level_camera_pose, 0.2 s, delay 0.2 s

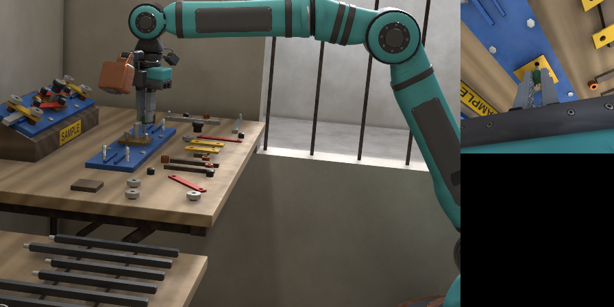R -176 373 1777, 0 100 0, 89 0 -45, 12. Camera 447, 2 24 97, 100 -7 0
R456593694500600500589500455012

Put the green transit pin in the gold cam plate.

R456597695500600500589500455000
